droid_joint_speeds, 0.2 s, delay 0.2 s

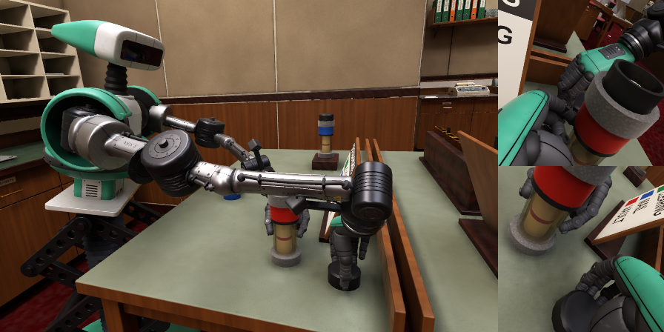R joints 86 44 -48 22 93 -99 -101, 581 -473 824, -1 0 -100, 21 98 0, 52, tips 16 13 124, 21 79 125, 4 81 125, -13 74 122, -27 76 109. L joints 86 -14 -93 57 67 -16 81, 497 -380 865, -31 -81 -50, -93 36 0, 29, tips 15 -16 125, 15 -77 126, 6 -44 73, -10 -40 66, -21 -39 59. Torso joints 170. Base. Camera 383 -944 1171, 8 96 -27, 99 -10 -6

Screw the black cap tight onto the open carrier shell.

[0.04, 0.14, 0.07, 0.32, 0.01, -0.12, 0.26, 0.61, 0.000, 0.000, 0.000, 0.000, 0.000, 0.000, 0.000, 0.000, 0.000, 0.000, 0.000, 0.000, 0.000, 0.000, 0.000, 0.00, 0.00, 0.00, 0.00, -0.01, 0.00, 0.01, 0.86, 0.001, -0.006, 0.000, 0.000, 0.008, -0.002, 0.005, 0.000, -0.014, 0.000, 0.000, -0.008, 0.004, -0.003, -0.007, 0.000, 0.000, 0.000, 0.00]
